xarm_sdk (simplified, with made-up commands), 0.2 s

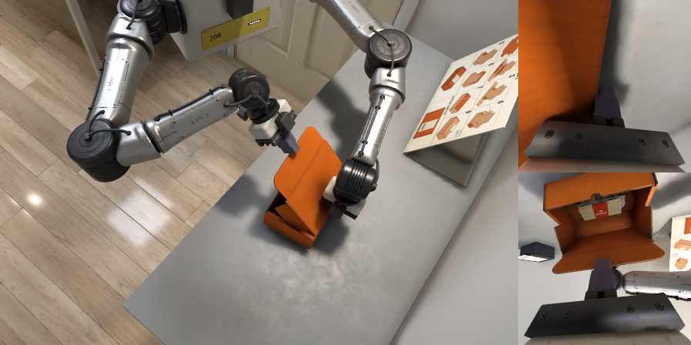R 489 -82 1075, 59 32 -74, -47 88 0, 0. L 632 -5 915, 0 0 -100, 88 47 0, 0. Base. Camera 863 -436 1893, -38 28 -88, 50 86 6
right.set_servo_cartesian([489.3, -82.3, 1074.7, -180.0, 42.2, -151.7])
right.set_gripper_position(0)
left.set_servo_cartesian([632.1, -5.5, 915.0, -180.0, 0.2, 118.1])
left.set_gripper_position(0)
base.move(0.0, 0.0, 0.0)

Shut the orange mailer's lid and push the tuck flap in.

right.set_servo_cartesian([483.7, -85.7, 1058.9, -179.9, 42.1, -151.6])
right.set_gripper_position(1)
left.set_servo_cartesian([631.6, -6.0, 912.7, -179.9, 0.2, 118.0])
left.set_gripper_position(2)
